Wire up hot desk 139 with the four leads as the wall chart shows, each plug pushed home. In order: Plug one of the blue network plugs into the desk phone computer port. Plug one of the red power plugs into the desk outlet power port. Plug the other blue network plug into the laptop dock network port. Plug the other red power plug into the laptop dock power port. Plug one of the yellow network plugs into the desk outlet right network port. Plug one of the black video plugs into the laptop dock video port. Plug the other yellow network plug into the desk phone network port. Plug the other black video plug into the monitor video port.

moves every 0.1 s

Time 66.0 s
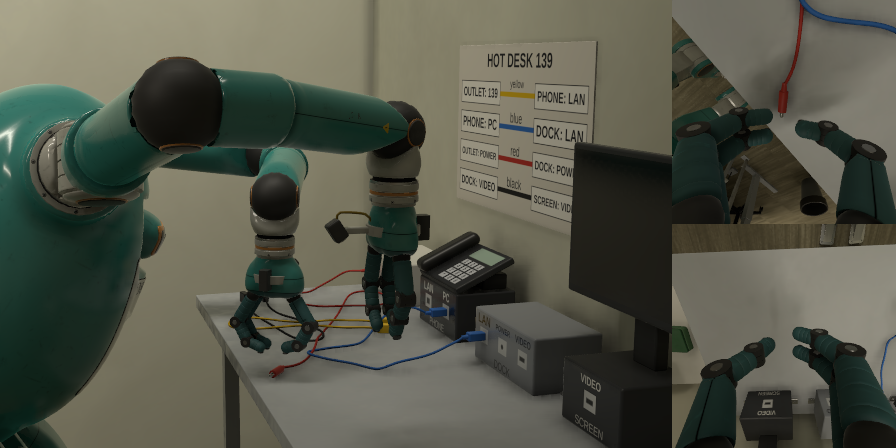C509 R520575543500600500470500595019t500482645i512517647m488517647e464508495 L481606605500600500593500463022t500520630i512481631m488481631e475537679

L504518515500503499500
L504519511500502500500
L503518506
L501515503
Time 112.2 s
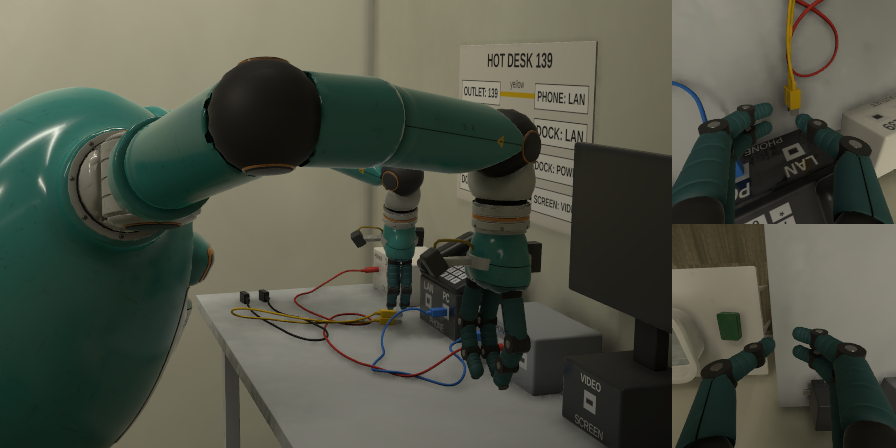C509 R545575498500600500470500595019t500482645i512517647m488517647e488508450 L530600674499596528497472596025t500522645i512479647m488479647e467526696

L489507516479493498500
L491510514482494498500
L493514510487496498500
L495515505493498499500
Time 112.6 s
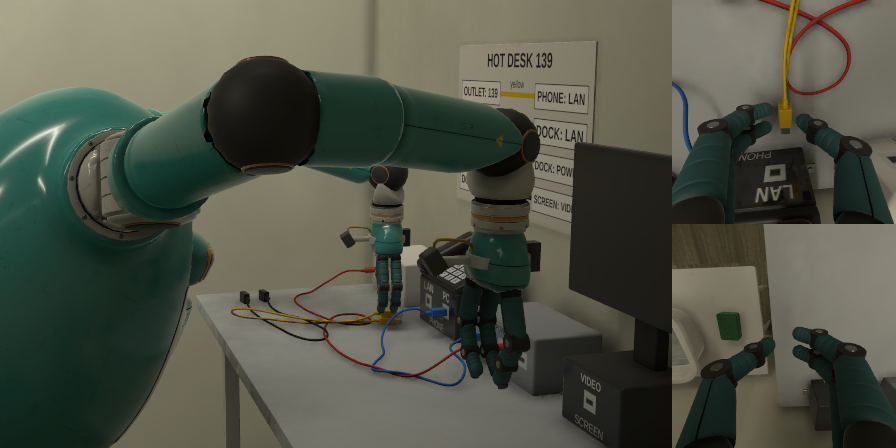C509 R545575498500600500470500595019t500482645i512517647m488517647e488508450 L526604679499600504489496599026t500522645i512479647m488479647e457528703

L498513502t500497500i500505500m500504500
L500508500t500496500m500505500
Lt500496500i500505500m500505500
Lt500496500i500506500m500505500
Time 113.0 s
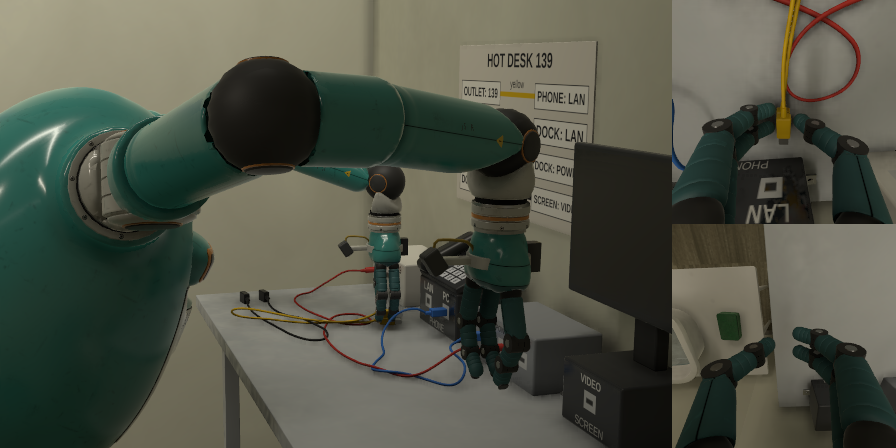C509 R545575498500600500470500595019t500482645i512517647m488517647e488508450 L525608680500600500488500599019t500519645i512483647m488483647e456530703

Lt500496500i500506500m500505500
Lt500496500i500506500m500505500
Lt500496501i500506500m500505500
Lt500497499i500504499m500503499
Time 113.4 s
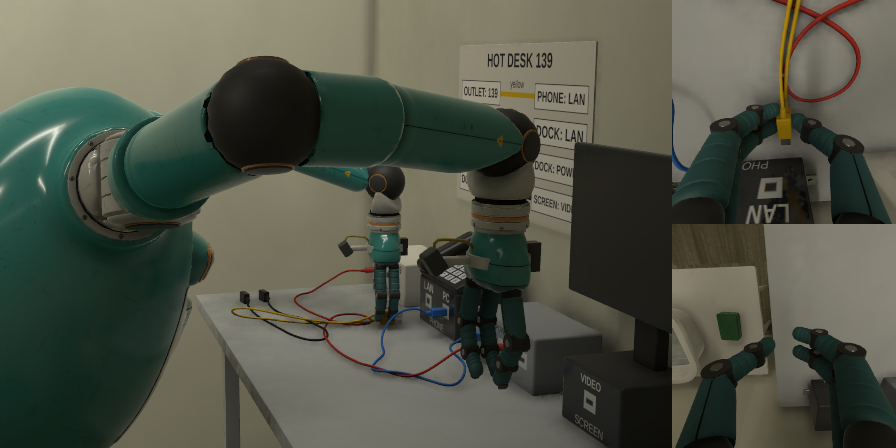C509 R545575498500600500470500595019t500482645i512517647m488517647e488508450 L525608679500600500488500599011t500516646i512488647m488487647e456530703

Lt500488494i500509495m500509495
Lt500480489i500515492m500516492
Lt500476488i500519491m500519492
L500495500i500518492
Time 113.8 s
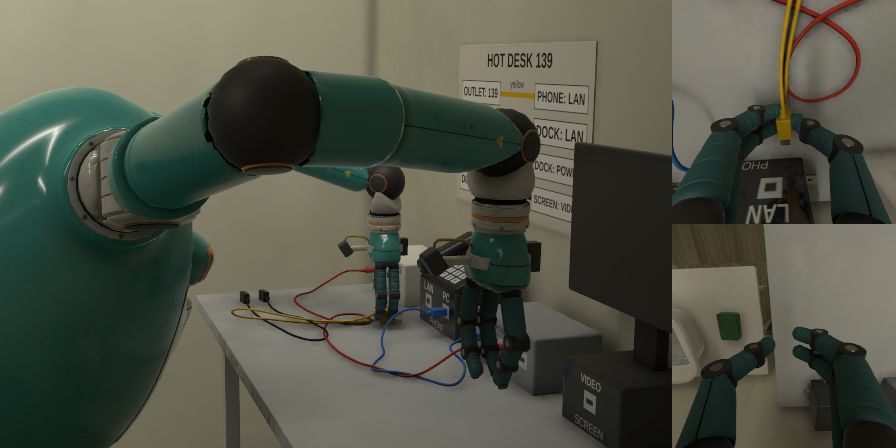C509 R545575498500600500470500595019t500482645i512517647m488517647e488508450 L525608680500600500488500599008t500514644i512490646m488488646e456530703

L500489500t500478489
L500481500t500483493i500513495m500515495
L500476500t500485494i500512495m500514495
L500476500
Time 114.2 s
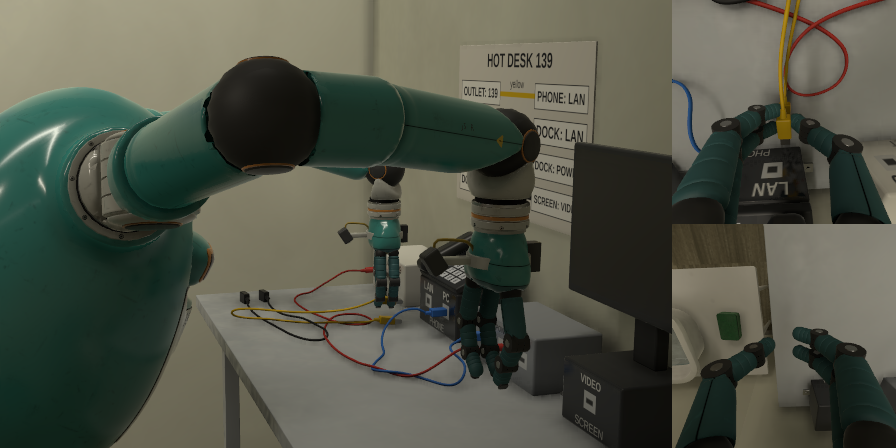C509 R545575498500600500470500595019t500482645i512517647m488517647e488508450 L525601680500600500488500599008t500514645i512491646m488488647e455527704

L500480500t500484493
L500488500
hold
hold
hold
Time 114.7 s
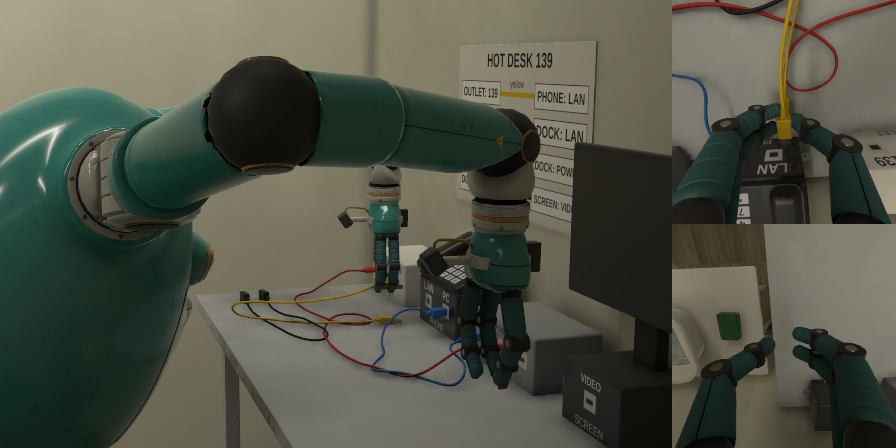C509 R545575498500600500470500595019t500482645i512517647m488517647e488508450 L525595680500600500488500599008t500514645i512491646m488488647e454525704

L492495491500503500500
L483489482500506500500e492490503
L474483471500511500500e486486505
L467481462500516500500e487487504
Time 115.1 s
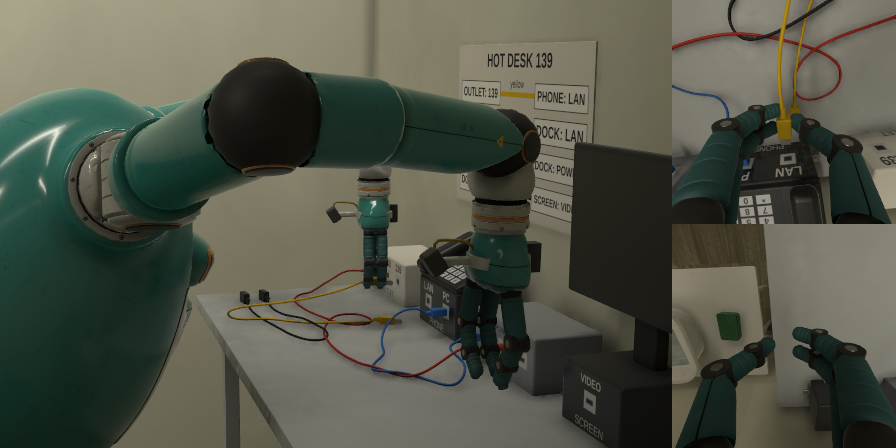C509 R545575498500600500470500595019t500482645i512517647m488517647e488508450 L518591672500600500497500600008t500514645i512491646m488488647e451521705

L464482457500519500500t500483492i500513494m500514494e491488502
L465487455500522500500t500481491i500515493m500516493
L467491452500523501500t500478489i500517492m500518492
L470495450500524501500
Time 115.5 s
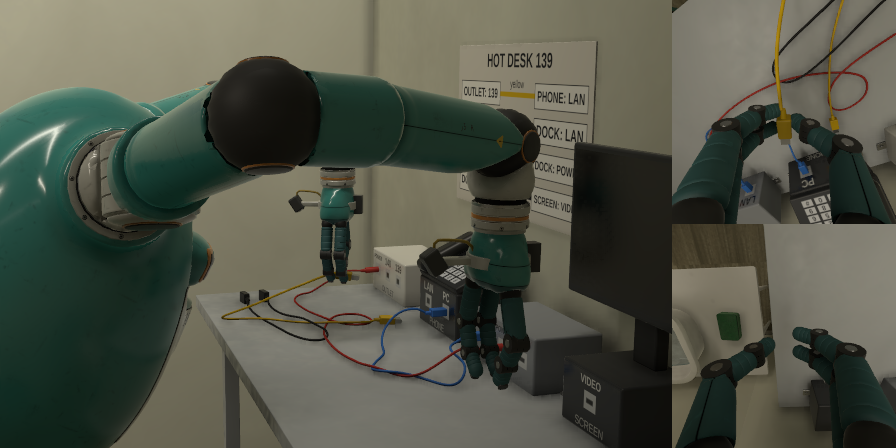C509 R545575498500600500470500595019t500482645i512517647m488517647e488508450 L503585653501600500528499596007t500514645i512491646m488488647e449518705

L472502449500524501500i500517492
L474508448499523500500t500478489
L478516449499520500500t500483492i500513494m500514494
L480524452499517501500t500484493i500512495m500513494e539517477
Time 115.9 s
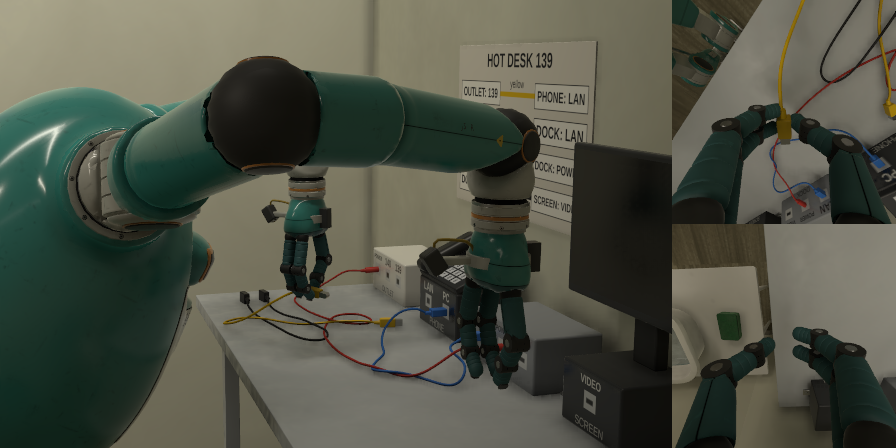C509 R545575498500600500470500595019t500482645i512517647m488517647e488508450 L492588630501600500559499581007t500514645i512491646m488488647e462521699

L484535462499513501500e533523479
L489542474499508500500t500483492i500513494m500514494
L494540486499504500500t500481491i500515493m500516493
L498532494t500479489i500517492m500518492
